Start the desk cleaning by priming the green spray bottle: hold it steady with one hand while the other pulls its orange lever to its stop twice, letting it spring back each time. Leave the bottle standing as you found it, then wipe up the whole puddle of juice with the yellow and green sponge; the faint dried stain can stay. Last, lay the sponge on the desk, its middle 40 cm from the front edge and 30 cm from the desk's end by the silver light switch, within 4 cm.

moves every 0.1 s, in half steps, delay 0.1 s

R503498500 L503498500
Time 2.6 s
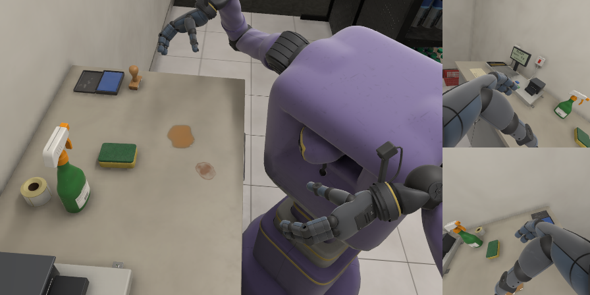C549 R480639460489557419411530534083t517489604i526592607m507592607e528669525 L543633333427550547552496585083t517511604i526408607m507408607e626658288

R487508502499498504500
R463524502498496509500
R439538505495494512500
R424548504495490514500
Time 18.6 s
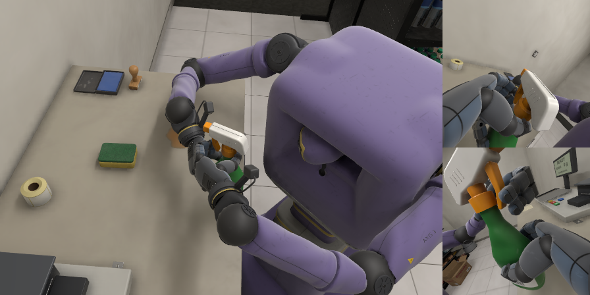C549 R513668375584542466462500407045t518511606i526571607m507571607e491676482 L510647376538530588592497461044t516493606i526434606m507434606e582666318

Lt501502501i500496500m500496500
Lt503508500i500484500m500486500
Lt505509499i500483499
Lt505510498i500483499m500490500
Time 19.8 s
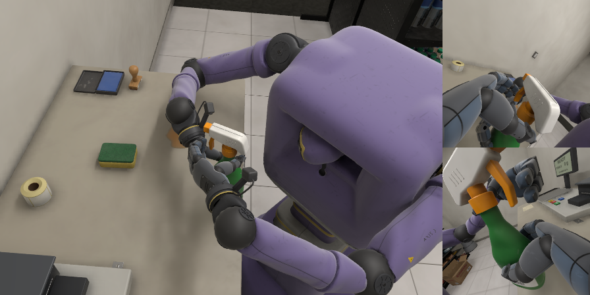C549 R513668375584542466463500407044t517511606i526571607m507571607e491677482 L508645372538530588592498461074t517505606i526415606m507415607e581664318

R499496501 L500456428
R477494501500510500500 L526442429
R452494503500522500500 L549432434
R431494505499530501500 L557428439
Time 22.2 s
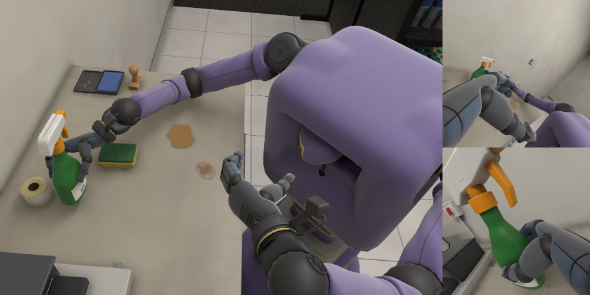C549 R421673375490542410401500511044t517511606i526571607m507571607e489678473 L524617340538530588592497461074t517505606i526415607m507415607e590647304

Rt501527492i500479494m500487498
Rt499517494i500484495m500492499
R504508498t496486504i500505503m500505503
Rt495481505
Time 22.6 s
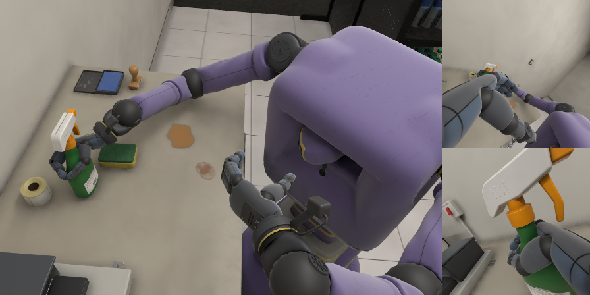C549 R421674376490542410401499511001t521535601i526552603m507552603e490679473 L524617340538530588592497461074t517505606i526415607m507415607e590647304

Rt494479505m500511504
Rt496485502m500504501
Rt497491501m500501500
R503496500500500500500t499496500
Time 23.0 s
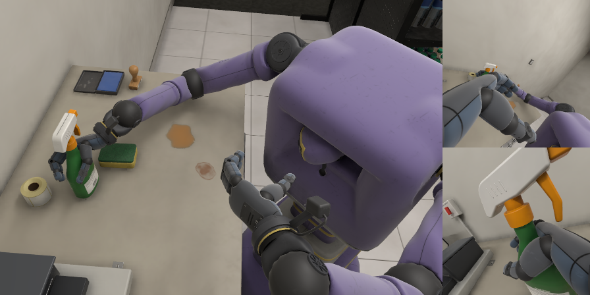C549 R421674376490542410401499511033t515513606i526561607m507561607e490679473 L524617340538530588592497461074t517505606i526415607m507415607e590647304

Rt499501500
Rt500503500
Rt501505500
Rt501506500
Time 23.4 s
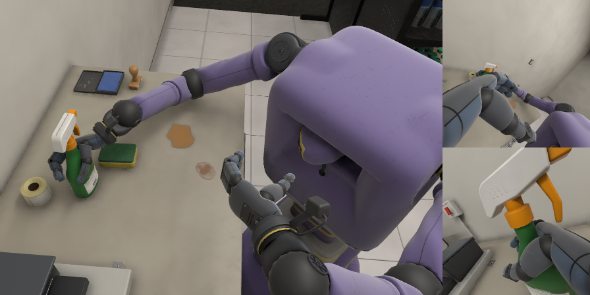C549 R421674376489542410401499511033t514512606i526561607m507561607e490679473 L524617340538530588592497461074t517505606i526415607m507415607e590647304

Rt502496499i500509500m500509500
Rt502480498i500521500m500518500
Rt502476498m500518500
Rt501479497m500514500
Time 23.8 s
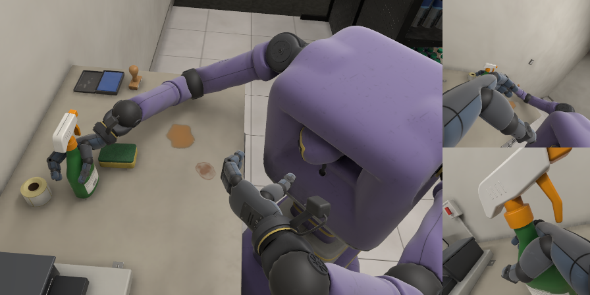C549 R421674376490542410401499511052t516505606i526573607m507573607e490679473 L524617340538530588592497461074t517505606i526415607m507415607e590647304

Rt501487497
hold
Rt500499500
Rt500502501
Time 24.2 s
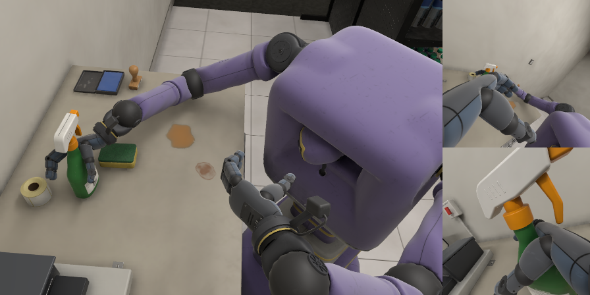C549 R421674376490542410401499511078t517488603i526582607m507582607e490679473 L524617340538530588592497461074t517505606i526415607m507415607e590647304

Rt500505502
Rt500506501
Rt500507501
R503498505t500506501
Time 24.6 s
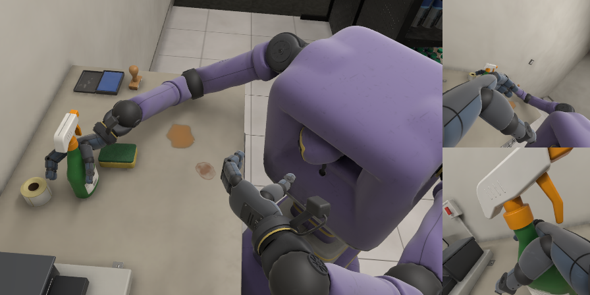C549 R421674376490542410401499511073t517493605i526582607m507582607e490679473 L524617340538530588592497461074t517505606i526415607m507415607e590647304

R504502520500498500500t500505501
R505508531500496500500
R505510537499494499500t499503500
R506514535499494499500t499501500
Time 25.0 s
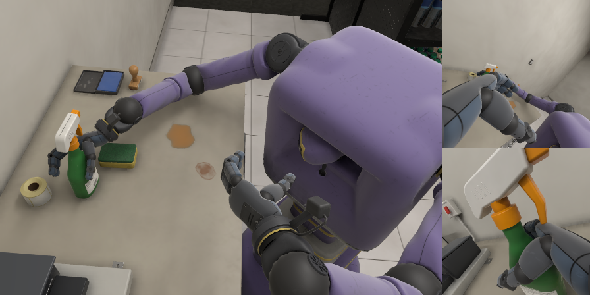C549 R422676380492542410400499509068t517498606i526582607m507582607e490679477 L524617340538530588592497461074t517505606i526415607m507415607e590647304

R506520529
R504524520500498500500t500499500
R503522511
R503518508
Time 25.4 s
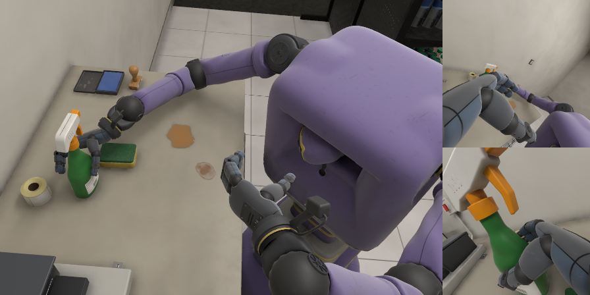C549 R422681386494542409400500507068t517499605i526582607m507582607e492678483 L524617340538530588592497461074t517505606i526415607m507415607e590647304

hold
hold
hold
hold
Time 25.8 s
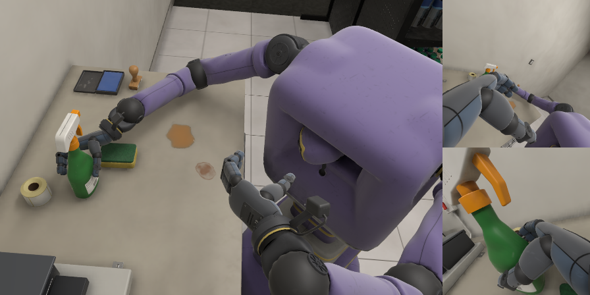C549 R422683387494542409400500507068t517499605i526582607m507582607e493679484 L524617340538530588592497461074t517505606i526415607m507415607e590647304

R513498498500504500500
R520498499500510500500
R516496501
hold
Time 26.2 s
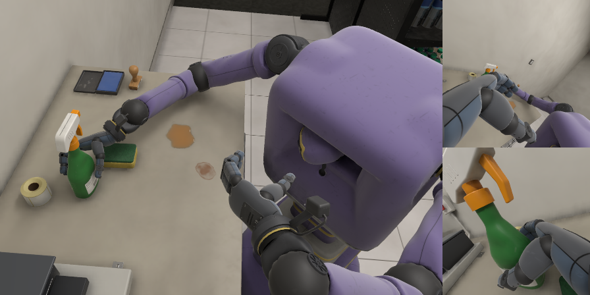C549 R424683387490542410401500511068t517499605i526582607m507582607e494681484 L524617340538530588592497461074t517505606i526415607m507415607e590647304

R503496500
hold
Rt500507500i500495500m500495500
Rt500513500i500489500m500489500
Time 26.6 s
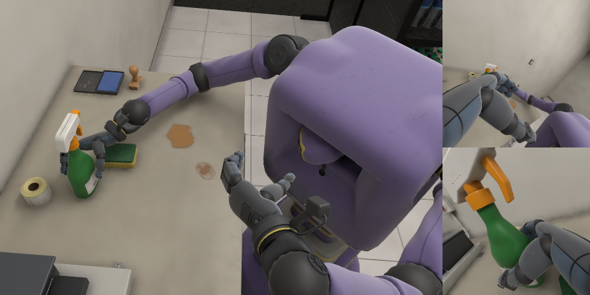C549 R424683387490542410401500511068t517499605i526582607m507582607e495682484 L524617340538530588592497461074t517505606i526415607m507415607e590647304

Ri500489500m500489500
Rt500512500i500489500m500489500
Rt500511500i500491500m500495500
Rt500504500i500497499m500498499
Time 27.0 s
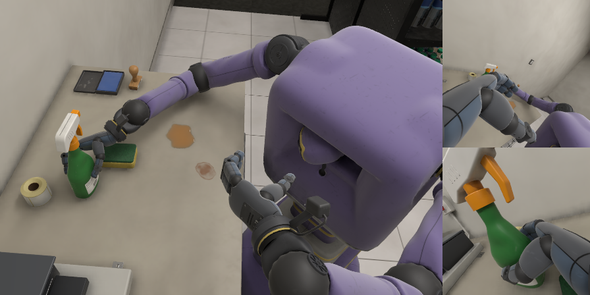C549 R424683387490542410401500511047t517510606i526572607m507572607e495682484 L524617340538530588592497461074t517505606i526415607m507415607e590647304

Rt501515499i500490498m500495499
Rt502525495i500483495m500491498
Rt502527494i500481495m500490498
Rt502528494i500479495m500488498
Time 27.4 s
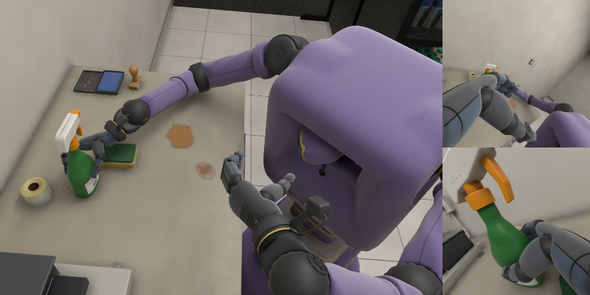C549 R424683387490542410401500511045t517511606i526572607m507572607e495682484 L524617340538530588592497461074t517505606i526415607m507415607e590647304

hold
hold
Rt502528493
R503494500
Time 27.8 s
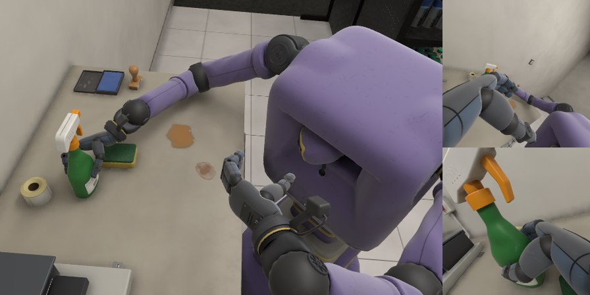C549 R424683387490542410401500511045t517511606i526571607m507571607e495682484 L524617340538530588592497461074t517505606i526415607m507415607e590647304

R501480496
R499468489
R495468469
R492482455
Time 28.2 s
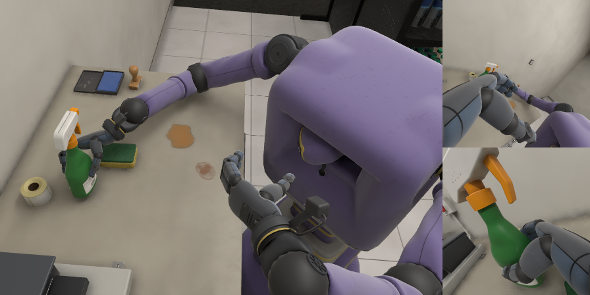C549 R424680385490542410401500511045t516511606i526571607m507571607e494681482 L524617340538530588592497461074t517505606i526415607m507415607e590647304

R492494455
R492502466
R499510483e495502479
R503512497
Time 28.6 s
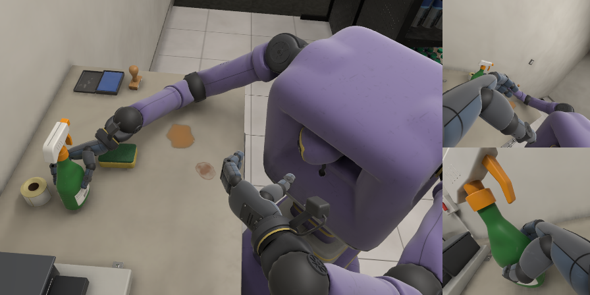C549 R421681376490542410401501511045t516511606i526571607m507571607e492683473 L524617340538530588592497461074t517505606i526415607m507415607e590647304

R503506503
hold
hold
R503498500t503521496i500484497m500491499
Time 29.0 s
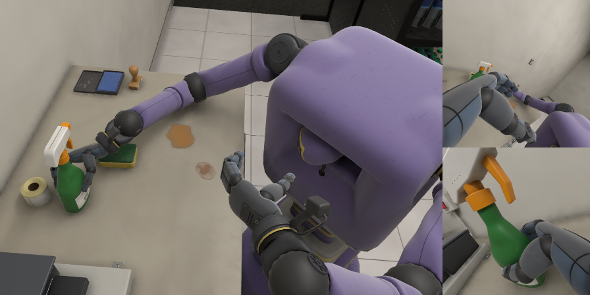C549 R421683376490542410401500511045t516511606i526571607m507571607e492683473 L524617340538530588592497461074t517505606i526415607m507415607e590647304

Rt501507500i500495500m500497500
Rt500499500i500501500m500501500
Rt499497500i500503500m500503500
Rt500496500i500505500m500505500
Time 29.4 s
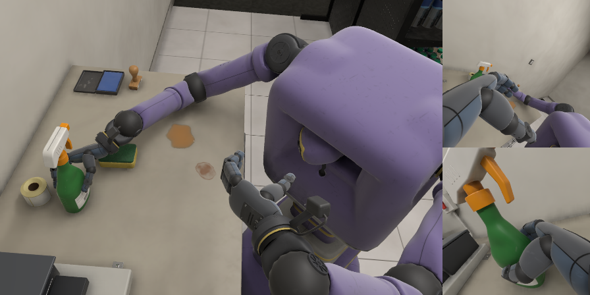C549 R421683376490542410401500511048t516509606i526573607m507573607e492683473 L524617340538530588592497461074t517505606i526415607m507415607e590647304

Rt500489499i500510499m500510499
Rt501491500i500506500m500508500
Rt501495500i500502500m500502500
hold
